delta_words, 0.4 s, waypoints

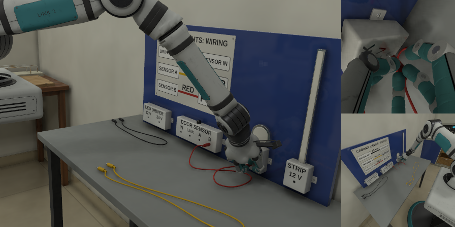R 265 441 975, 36 75 56, -84 52 -16, 9, tips 0 -9 144, 27 -9 146, 9 10 147, -8 12 146, -27 -9 147. Base. Camera 1301, 2 29 96, 100 -5 0

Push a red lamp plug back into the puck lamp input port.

R left 12 down 1 near 10 tipnear 3 ccw 3 tipleft 6 close 9t500500500i500501500m495497496r503494496l500500500 B500500500
